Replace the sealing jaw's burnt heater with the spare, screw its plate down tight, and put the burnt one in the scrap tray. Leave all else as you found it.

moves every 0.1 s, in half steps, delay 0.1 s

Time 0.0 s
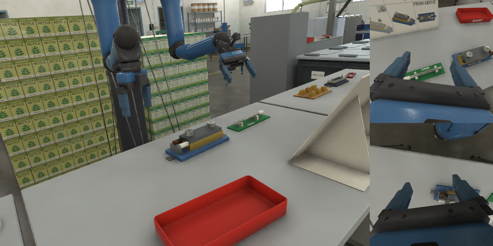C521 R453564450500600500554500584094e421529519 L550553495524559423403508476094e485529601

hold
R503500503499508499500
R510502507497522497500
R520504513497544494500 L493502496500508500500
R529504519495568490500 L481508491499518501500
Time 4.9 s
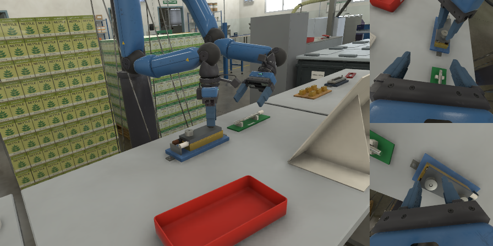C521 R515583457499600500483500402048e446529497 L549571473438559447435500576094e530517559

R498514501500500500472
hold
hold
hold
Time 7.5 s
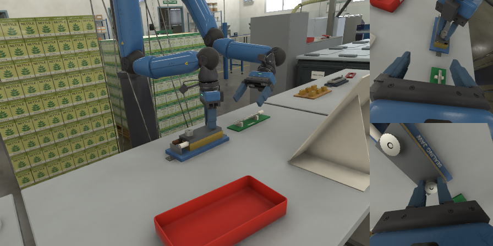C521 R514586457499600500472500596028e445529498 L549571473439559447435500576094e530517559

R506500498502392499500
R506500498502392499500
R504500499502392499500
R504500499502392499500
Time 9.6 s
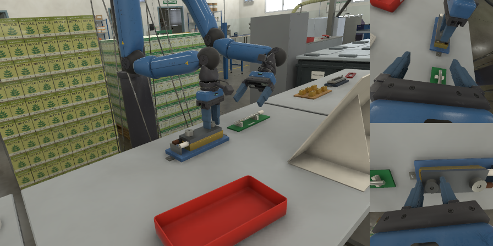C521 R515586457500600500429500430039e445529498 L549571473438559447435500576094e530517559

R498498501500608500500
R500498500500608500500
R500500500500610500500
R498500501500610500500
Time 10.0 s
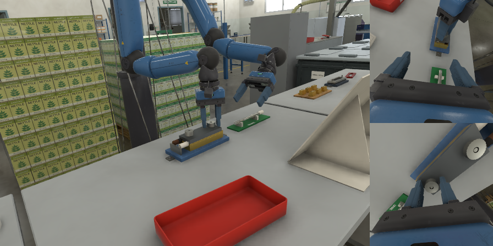C521 R514586457500600500400500504039e445529498 L549571473438559447435500576094e530517559

R498500501500608500500
R500500500500608500500
R500500500500610500500
R500500500500610500500
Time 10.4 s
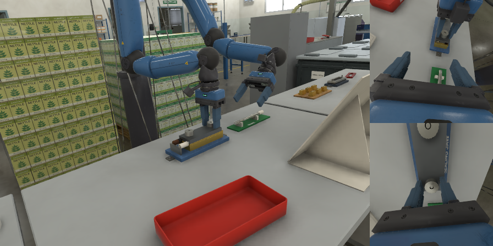C521 R514586457500600500436500577039e445529498 L549571473438559447435500576094e530517559

R500500500500608500500
R500498500500610500500
R500498500500610500500
R500500500500608500500
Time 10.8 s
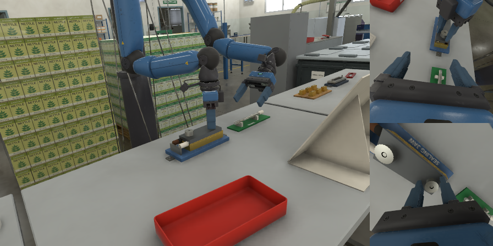C521 R514586457500600500514500599039e445529498 L549571473438559447435500576094e530517559

R498500501500608500500
R500500500500610500500
R500500500500610500500
R500500500499608498500
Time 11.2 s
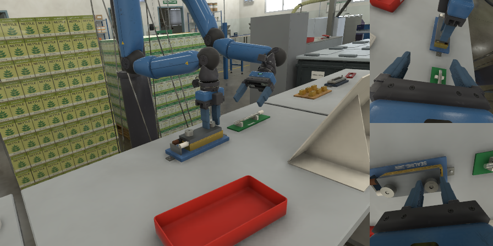C521 R514586457499600500583500556039e445529498 L549571473438559447435500576094e530517559

R498498501499608498500
R498498501500610500500
R500500500500610500500
R500500500500608500500
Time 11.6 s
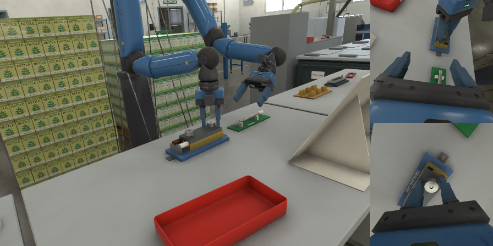C521 R514586457500600500597500476039e445529498 L549571473438559447435500576094e530517559

R500500500500608500500
R500500500500610500500
R500500500499610498500
R500498500499610498500
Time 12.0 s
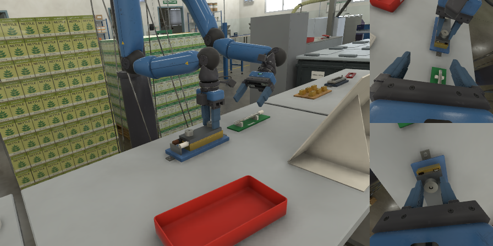C521 R514586457499600500548500412039e445529498 L549571473438559447435500576094e530517559

R500498500500608500500
R500500500500602500481
R500500500500566500500
R498500501500526500500
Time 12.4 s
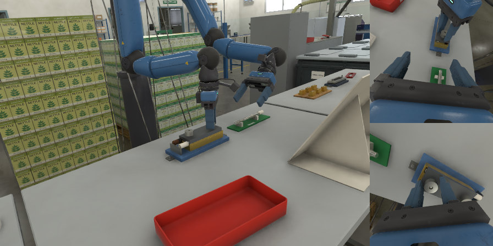C521 R514586457500600500473500404039e445529498 L549571473438559447435500576094e530517559

hold
hold
R499500498500500500500
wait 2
R500500500500454500500
R500500500500408500500
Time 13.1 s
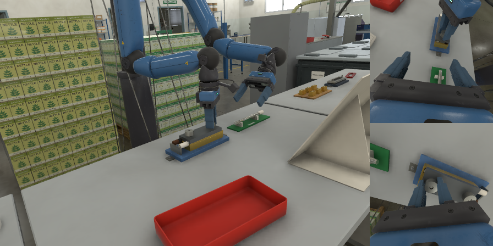C521 R514586457500600500467500405029e445529498 L549571473438559447435500576094e530517559

R499498498500392500500
R499498498500390500500
R499498498500390500500
R499498498500392500500
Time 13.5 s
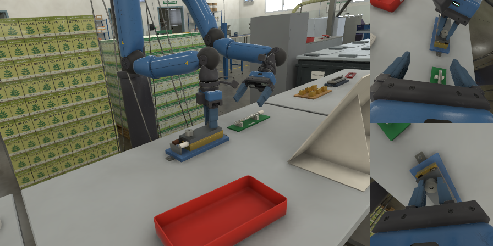C521 R514586458500600500542500409029e445529498 L549571473438559447435500576094e530517559

R499498498500390500500
R499500498500390500500
R499500498500390500500
R500500497500392500500
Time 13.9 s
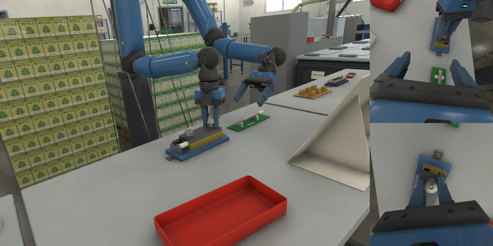C521 R514586458500600500595500470029e445529498 L549571473438559447435500576094e530517559

R500500497500392500500
R500500497500390500500
R500498497500390500500
R500498497500390500500
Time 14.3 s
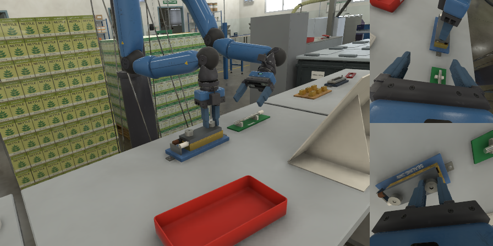C521 R514586458500600500586500551029e445529498 L549571473438559447435500576094e530517559

R500498497500390500500
R502498499500390500500
R502498499500390500500
R502498499500390500500
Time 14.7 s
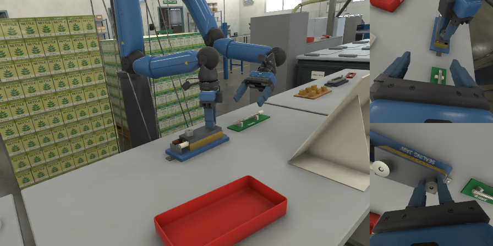C521 R514586458500600500520500598029e445529498 L549571473438559447435500576094e530517559

R502498499500390500500
R502500499500392500500
R502500499500392500500
R500500500500390500500
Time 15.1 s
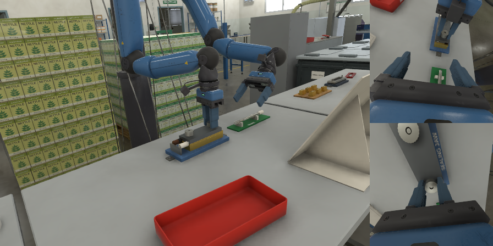C521 R514585457500600500441500581029e445529498 L549571473438559447435500576094e530517559

R500500500500390500500
R500500500500390500500
R500498500500390500500
R500498500500392500500
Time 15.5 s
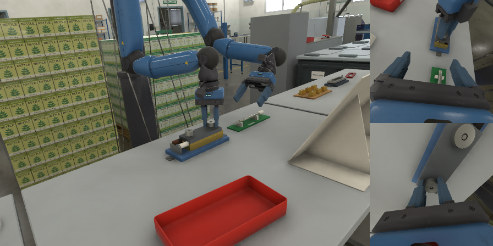C521 R514585457500600500401500510029e445529498 L549571473438559447435500576094e530517559

R500498500500392500500
R500498500500398500510
R500500500500436500500
R500500500500478500500
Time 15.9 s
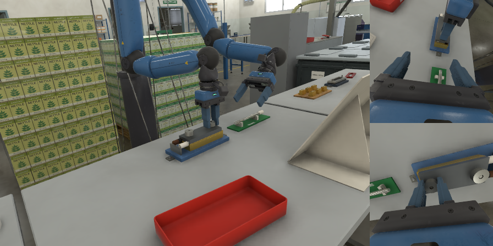C521 R514585457500600500424500435029e445529498 L549571473438559447435500576094e530517559

hold
hold
hold
R498498501500546500500
R498498501500592500500
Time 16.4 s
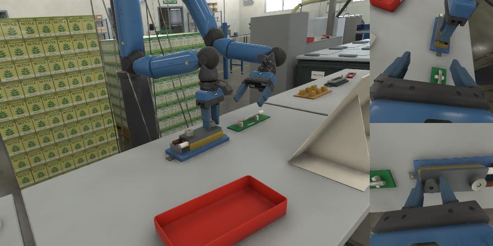C521 R514585457500600500431500428039e445529498 L549571473438559447435500576094e530517559

R500498500500608500500
R500500500500608500500
R500500500500608500500
R498500501500610500500
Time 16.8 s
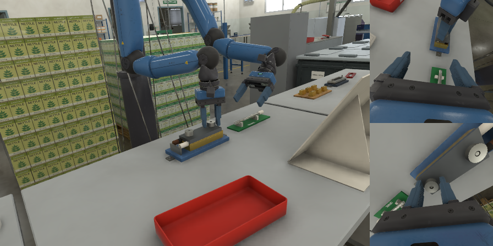C521 R514585457500600500400500495039e445529498 L549571473438559447435500576094e530517559

R498500501500610500500
R500500500500608500500
R500498500500608500500
R500498500500610500500
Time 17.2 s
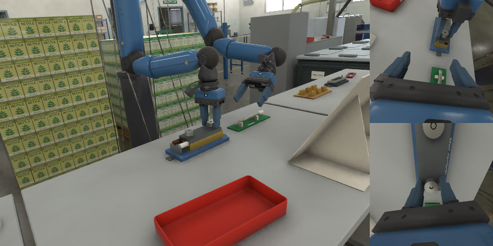C521 R514585458500600500429500571039e445529498 L549571473438559447435500576094e530517559

R500500500500610500500
R500500500500608500500
R500500500500608500500
R500500500500610500500
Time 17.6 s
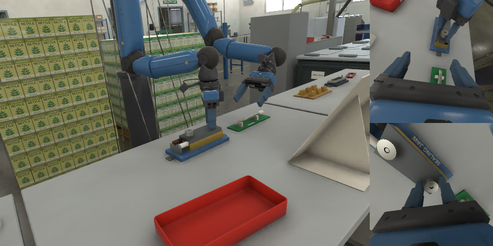C521 R514585457500600500505500600039e445529498 L549571473438559447435500576094e530517559

R500500500500610500500
R498498501500608500500
R498498501500608500500
R500500500500608500500
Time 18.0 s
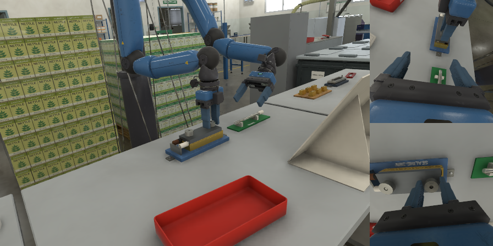C521 R514585457500600500577500564039e445529498 L549571473438559447435500576094e530517559

R500500500500608500500
R500500500499610498500
R500500500499610498500
R500500500500608500500
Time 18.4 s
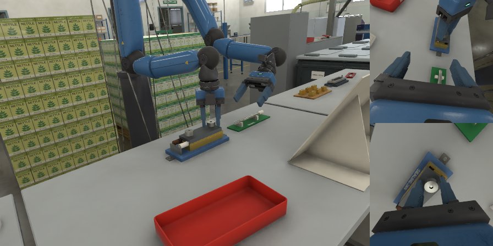C521 R514585457500600500599500485039e445529498 L549571473438559447435500576094e530517559

R500498500500608500500
R500498500500608500500
R498500501500610500500
R500500500499610498500
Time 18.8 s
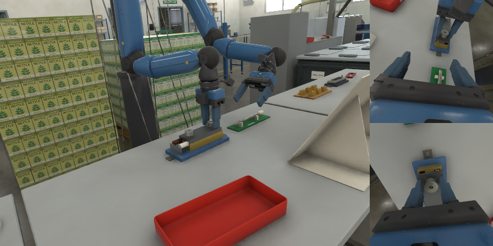C521 R514585457499600500556500417039e445529498 L549571473438559447435500576094e530517559

R500500500499608498500
R500500500500602500481
R498500501500566500500
R500498500500526500500
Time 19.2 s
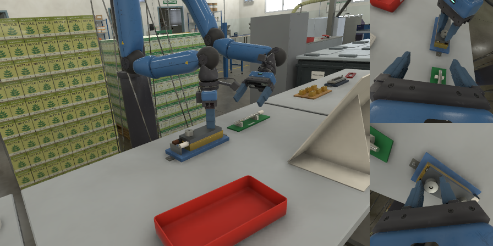C521 R514585457500600500478500402039e445529498 L549571473438559447435500576094e530517559

R500498500500506500500
R500500500
hold
hold
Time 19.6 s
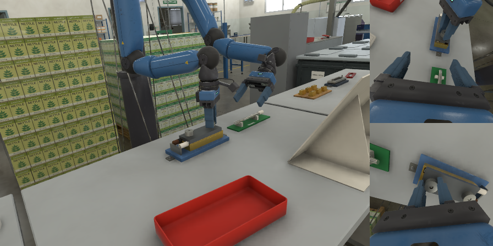C521 R514585458500600500467500406029e445529498 L549571473438559447435500576094e530517559

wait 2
R500500500500454500500
R500500500500408500500
R499500498500392500500
R499500498500390500500
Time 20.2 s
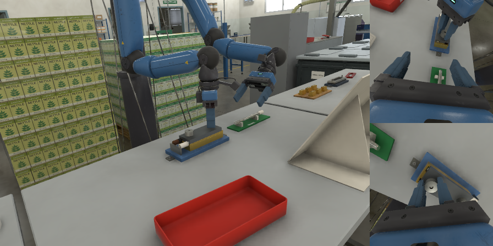C521 R514585458500600500501500400029e445529498 L549571473438559447435500576094e530517559

R499500498500390500500
R499500498500390500500
R499500498500390500500
R499500498500392500500
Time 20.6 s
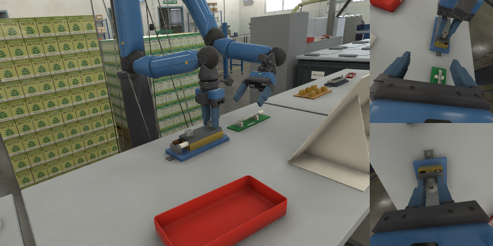C521 R514585458500600500575500434029e445529498 L549571473438559447435500576094e530517559

R499500498500392500500
R499500498500390500500
R499500498500390500500
R499500498500392500500
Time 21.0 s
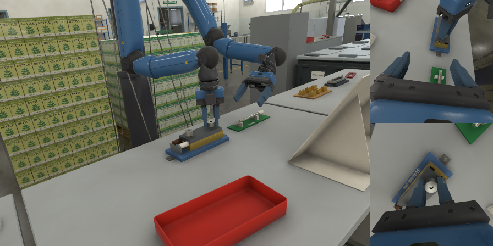C521 R514585458500600500599500511029e445529498 L549571473438559447435500576094e530517559

R499500498500390500500
R499500498498390501500
R500500500498390501500
R500500500500390500500
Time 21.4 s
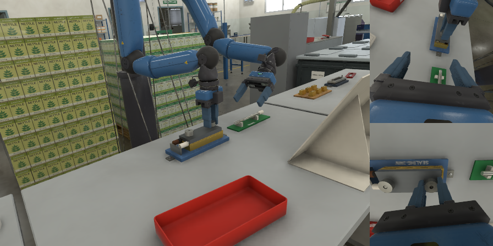C521 R514585458500600500559500581029e445529498 L549571473438559447435500576094e530517559

R500500500500390500500
R500500500498392501500
R500500500500392500500
R500500500500390500500
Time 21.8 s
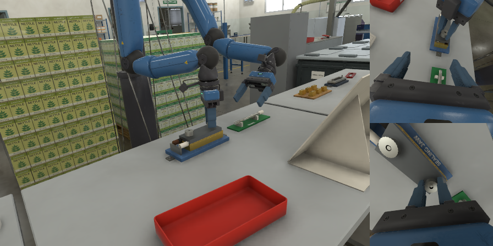C521 R514585458500600500479500598029e445529498 L549571473438559447435500576094e530517559

R500500500500390500500
R500500500500390500500
R500500500500390500500
R500500500500390500500
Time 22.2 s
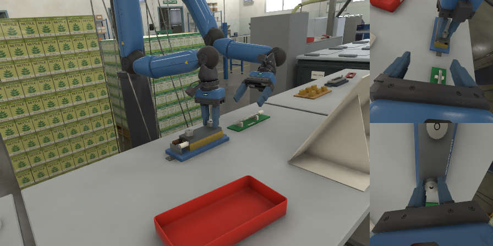C521 R514585457500600500414500550029e445529498 L549571473438559447435500576094e530517559

R500500500500390500500
R500500500500390500500
R500500500500390500500
R500500500500398500510
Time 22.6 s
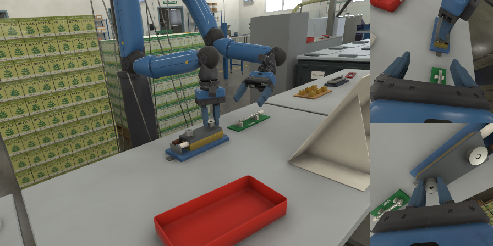C521 R514585457500600500405500469029e445529498 L549571473438559447435500576094e530517559

R500500500500438500500
R500500500500480500500
R500500500500496500500
hold
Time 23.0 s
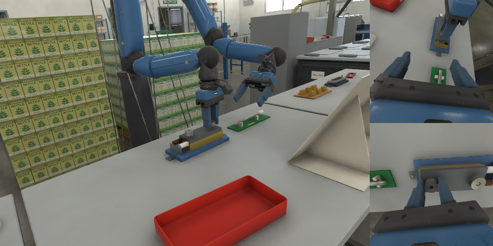C521 R514585457500600500430500428039e445529498 L549571473438559447435500576094e530517559

hold
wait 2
R498500501500546500500
R498500501500594500500
R500500500500608500500
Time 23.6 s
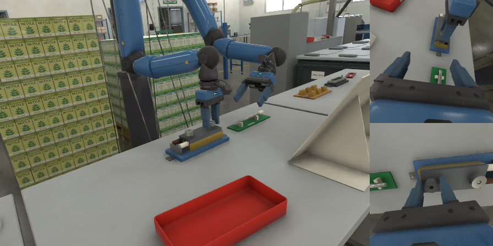C521 R514585458500600500421500438039e445529498 L549571473438559447435500576094e530517559

R500500500500608500500
R500498500500610500500
R498498501500608500500
R500500500500608500500
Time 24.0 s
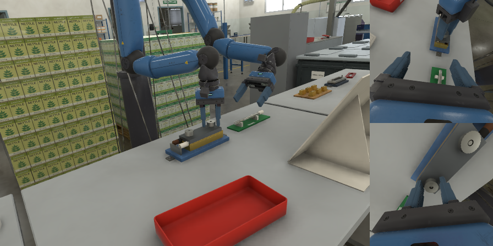C521 R514585458500600500401500517039e445529498 L549571473438559447435500576094e530517559

R500500500500610500500
R500500500500610500500
R500500500500608500500
R500500500500608500500
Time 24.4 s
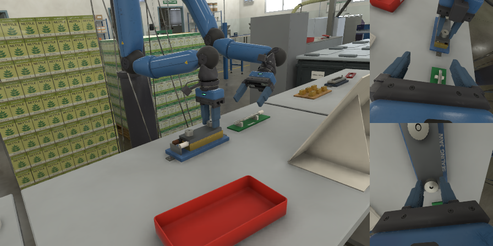C521 R514585458500600500446500584039e445529498 L549571473438559447435500576094e530517559

R498500501500610500500
R498498501500610500500
R500498500500608500500
R500500500500608500500
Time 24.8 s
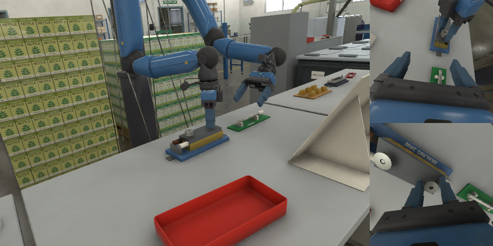C521 R514585458500600500526500596039e445529498 L549571473438559447435500576094e530517559

R500500500500608500500
R500500500500608500500
R500500500500610500500
R500500500500610500500
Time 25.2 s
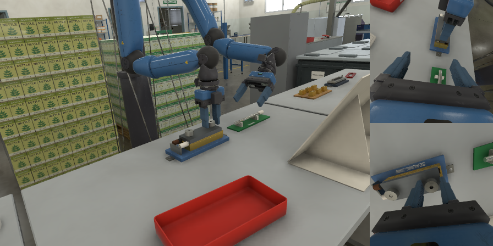C521 R514585458500600500589500546039e445529498 L549571473438559447435500576094e530517559

R500498500500608500500
R500498500500608500500
R500500500499608498500
R498500501499608498500
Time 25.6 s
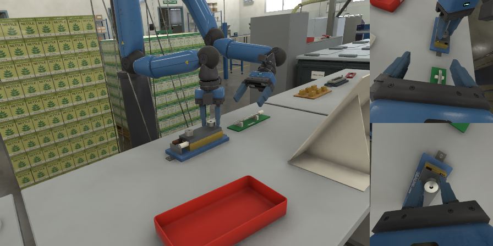C521 R514585457499600500594501465039e445529498 L549571473438559447435500576094e530517559

R498500501500610500500
R500500500500610500500
R500500500500610500500
R500498500500608500500
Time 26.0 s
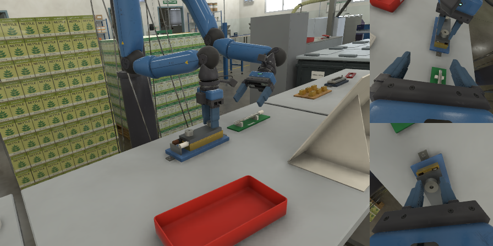C521 R514585458500600500537500407039e445529498 L549571473438559447435500576094e530517559

R500498500499600498481
R500500500499566498500
R498500501500528500500
hold
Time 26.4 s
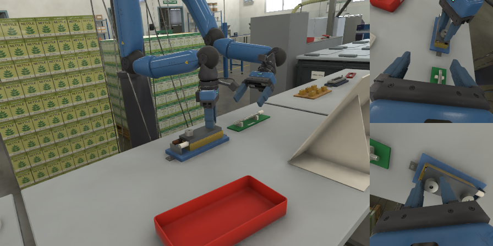C521 R514585458500600500470500405039e445529498 L549571473438559447435500576094e530517559

hold
hold
hold
hold
R500500500500454500500
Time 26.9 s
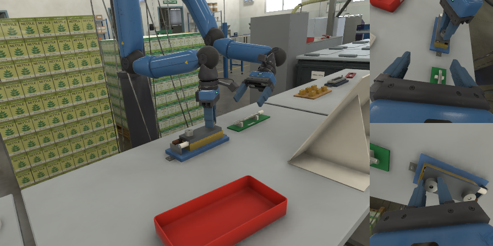C521 R514585458500600500466500406029e445529498 L549571473438559447435500576094e530517559

R500500500500406500500
R500500500500392500500
R500500500500392500500
R500500500500390500500
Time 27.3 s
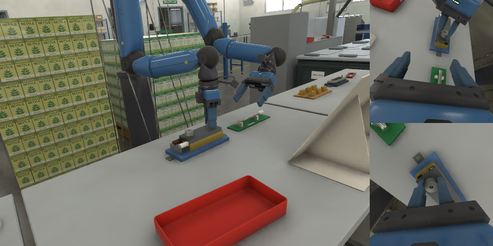C521 R514585457500600500531500405029e445529498 L549571473438559447435500576094e530517559

R500500500500390500500
R500500500500390500500
R500500500500392500500
R500500500500392500500
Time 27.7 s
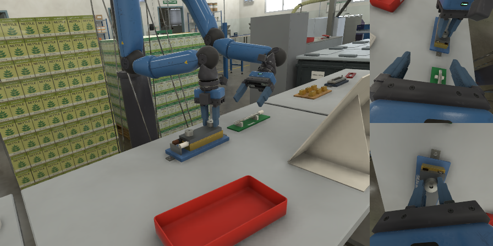C521 R514585457500600500591500459029e445529498 L549571473438559447435500576094e530517559

R498500501500390500500
R498500501500390500500
R498500501498390501500
R498500501498390501500
